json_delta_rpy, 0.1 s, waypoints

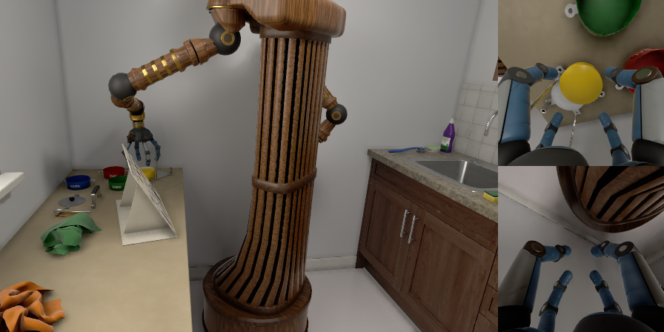R 131 -253 617, 24 1 -97, 81 54 21, 59, tips 0 -40 179, 39 0 178, 0 39 178, -39 0 178. L 625 227 897, -9 -3 -100, 37 93 -6, 124, tips 0 72 179, 71 0 179, 0 -72 179, -71 0 179. Base. Camera -817 1411 1447, 52 -80 -30, -83 -55 5

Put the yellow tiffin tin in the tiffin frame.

{"right": {"position": {"x": -0.3, "y": 0.5, "z": 0.6}, "rotation": {"roll": 0.0, "pitch": -0.1, "yaw": 0.0}, "index": {"index_x": 0.7, "index_y": 0.0, "index_z": 0.1}, "middle": {"middle_x": 0.0, "middle_y": 0.9, "middle_z": -0.1}, "ring": {"ring_x": -0.7, "ring_y": 0.0, "ring_z": 0.1}}, "left": {"position": {"x": -1.9, "y": -1.0, "z": -15.7}, "rotation": {"roll": 0.0, "pitch": -0.4, "yaw": 0.6}, "grip": 0.60, "thumb": {"thumb_x": 0.0, "thumb_y": -1.7, "thumb_z": 0.0}, "index": {"index_x": -2.1, "index_y": 0.0, "index_z": 0.0}, "middle": {"middle_x": 0.0, "middle_y": 2.0, "middle_z": 0.0}, "ring": {"ring_x": 2.1, "ring_y": 0.0, "ring_z": 0.0}}, "base": {"forward": -0.2, "left": -0.3, "turn_left": 0.0}}
